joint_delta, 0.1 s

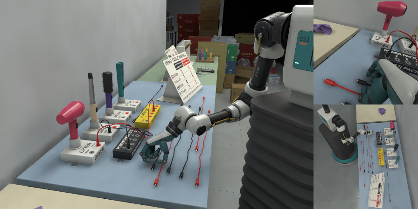R joints -16 19 107 5 -46 61, 404 -319 812, 31 37 -88, 76 -65 -1, 14, tips 17 26 106, 17 67 108, 7 44 74, -10 41 66, -21 39 59. Torso joints 415. Base. Camera 803 469 1379, -44 -83 -34, -89 46 0

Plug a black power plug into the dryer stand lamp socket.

R504501477521531468501t500500500i500500500m500500500r500500500l500500500 B500500500
